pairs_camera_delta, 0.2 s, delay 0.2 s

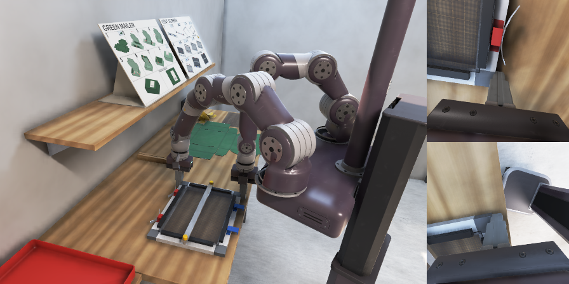R 116 206 1106, 0 90 44, 97 11 -22, 0. L -139 165 1162, -7 89 45, -96 -18 19, 0. Base. Camera 681, 4 -90 -44

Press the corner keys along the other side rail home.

R: position x=-16 y=-1 z=+3 rotation rx=+0.1 ry=-1.0 rz=+2.2 | L: position x=+12 y=+6 z=-4 rotation rx=-1.0 ry=+0.9 rz=-1.8 | base forward=+0 left=+0 turn_left=+0.0
